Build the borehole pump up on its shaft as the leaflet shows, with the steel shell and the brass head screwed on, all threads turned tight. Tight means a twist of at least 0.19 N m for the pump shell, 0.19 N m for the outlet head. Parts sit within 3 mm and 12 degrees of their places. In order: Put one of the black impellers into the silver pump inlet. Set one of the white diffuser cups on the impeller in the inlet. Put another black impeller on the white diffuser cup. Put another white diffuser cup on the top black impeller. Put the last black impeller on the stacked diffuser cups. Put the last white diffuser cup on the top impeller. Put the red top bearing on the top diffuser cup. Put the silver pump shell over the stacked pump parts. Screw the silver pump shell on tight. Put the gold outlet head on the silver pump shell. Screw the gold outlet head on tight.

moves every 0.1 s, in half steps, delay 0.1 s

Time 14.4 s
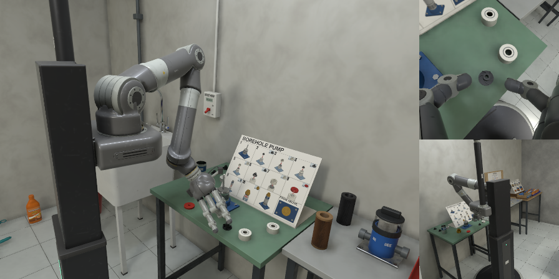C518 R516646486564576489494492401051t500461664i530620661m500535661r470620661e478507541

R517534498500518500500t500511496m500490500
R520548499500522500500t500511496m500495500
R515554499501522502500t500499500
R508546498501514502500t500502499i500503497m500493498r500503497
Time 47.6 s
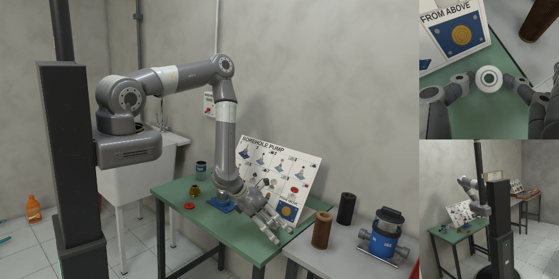C518 R562650484569571512521496402042t500466676i530609669m500532678r470609669e505514520

R442432554500450500500i500496502m500488497r500494503e484438490
R435442562502444499500i500501499e484454495
R431450568502440499500i500502498r500495502e483462497
R431454568500438500500i500498501r500495502e481466498
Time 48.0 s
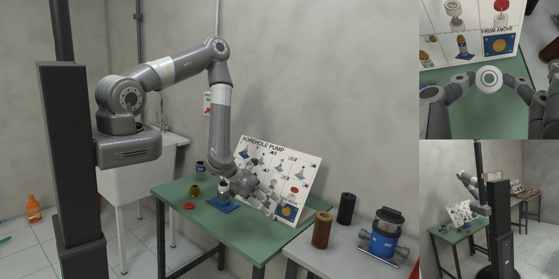C518 R550635495561571535554495416042t500466676i530604673m500531678r470601674e500500520

R431456568501436502500e476468505
R432454570503438501500i500495503r500496502e470468511
R430454571503442501500e461466515
R430460571501448502500e453466522
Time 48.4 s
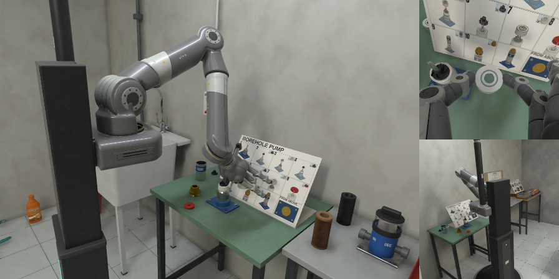C518 R534624511539571559586494449042t500466676i530602673m500531678r470596676e494492522

R434468569501456502500e449472523
R450488552501472502500e465488520
R467510532500486500500e487506513
R486512516502494499500e499510507
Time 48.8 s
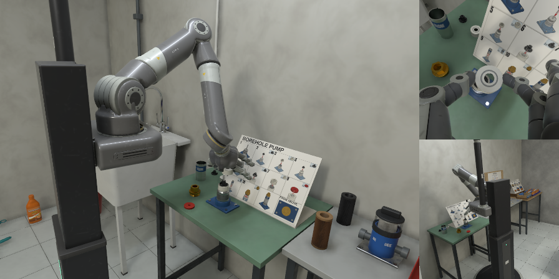C518 R520618525519571568597495478042t500466676i530601674m500532678r470594677e483486527

hold
hold
hold
R500502500499500503500
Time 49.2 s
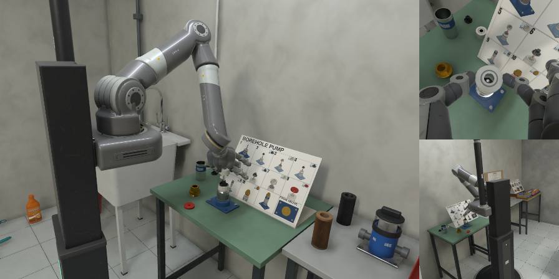C518 R518619527517571569598495481042t500466676i530601674m500532678r470594677e483487528

R500508500498500505500
R500522500
R500536500
R500544500e521542512
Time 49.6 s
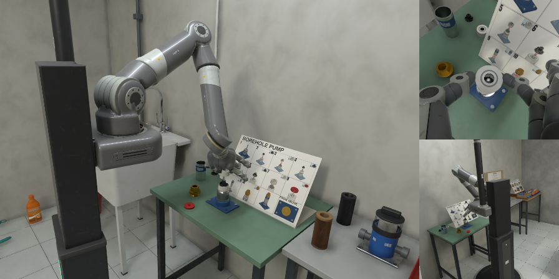C518 R518622527516572568598497481042t500466676i530601674m500532678r470594677e484489528

R498544501
R498534501
R500522500
R500514500
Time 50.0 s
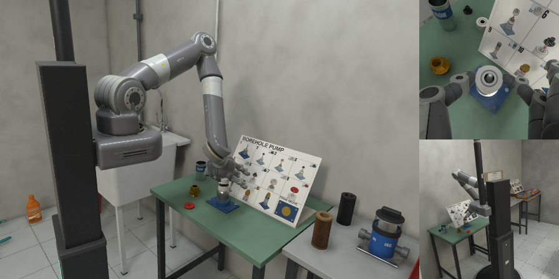C518 R518631527516571568598497481042t500466676i530601674m500532678r470594677e489498529

R500512500
R500508500
hold
hold
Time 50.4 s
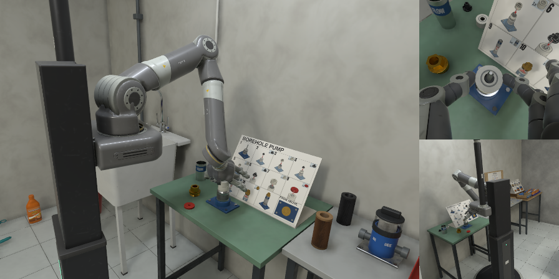C518 R518634527516571568598497481042t500466676i530601674m500532678r470594677e491500529

Rt500508498m500489497
Rt500499502i500503498m500498501r500505497
Rt500477506i500512493m500515504r500515492
Rt500455504i500518487m500539504r500520488
Rt500448498i500517487m500555499r500520487
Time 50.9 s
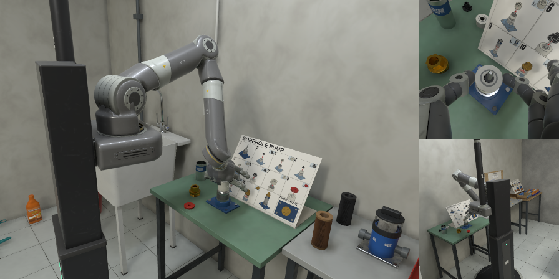C518 R518633527516571568598497481050t500461678i530605672m500534680r470600674e491500529

Rt500461494i500510492r500515489
Rt500481495m500523495r500510492
Rt500491497i500509493r500507495
hold
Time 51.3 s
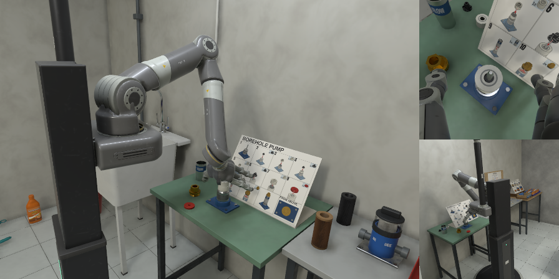C518 R518633527516571568598497481152t500412677i530620661m500588679r470621660e491500529

R500496500498498501500t500501499m500497500
R502478499496486500500t500510499m500488500e479484511
R503458501491472500500t500510499i500501499e464470513
R502448504485456501500t500510499m500490499e451464518
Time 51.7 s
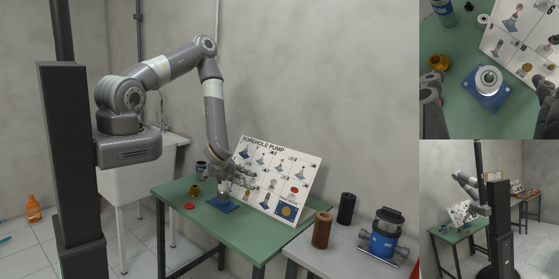C518 R518631527513573568599497485148t500413677i530624658m500585679r470625657e489498530

R503444505480444501500t500508499m500490499e442468522
R501446506477440498500t500507500m500489500e437478527
R497452513478438496500t500507500m500488500e435486531
R489460523479436493500t500507500m500488500e432496534
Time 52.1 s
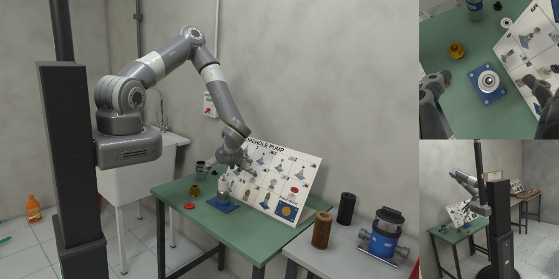C518 R518620528488581557597497524122t500424676i530623659m500570678r470625657e477491535

R480470532479436490500t500507500m500488500e423506539
R472486539481436489500t500508500m500488500
R467502546482438487500t500508500m500488500
R463518559486444485500t500509500m500488496
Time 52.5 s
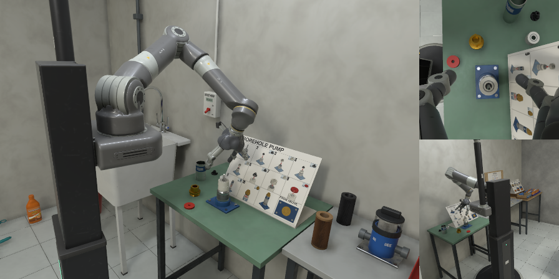C518 R513613534472590534574498567100t500432676i530623659m500555678r470625657e460492543

R456532573489452487500t500509500m500488490e412540535
R465538591494472492500t500510500m500487483e437542527
R480538606t500510500m500490487e466532517
R499534614t500510500m500497493e495530512
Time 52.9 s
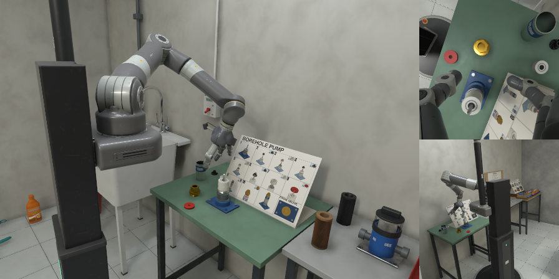C518 R505619549472595516546499589073t500442676i530623659m500538668r470625657e443500550

R515528615502500499500t500511493m500498498e512534510
R523524616t500511488e522538509
R525524617t500512484m500499499e529542508
R527524616t500509490m500498499e535548507
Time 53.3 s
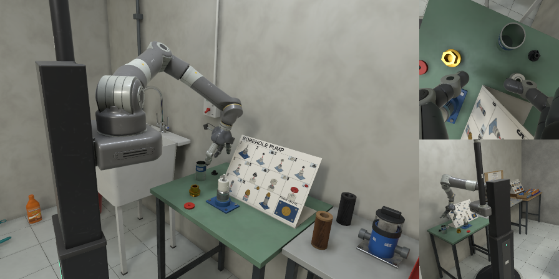C518 R507626575471595514545500589054t500456671i530623659m500533661r470625657e444507552

R526528614t500504500i500499500m500494498r500497503e540554504
R526542605t500498501i500502498m500501500r500499500e548566503
R524558593t500500497e551578499
R517566561t500501497i500504496m500501500r500501499
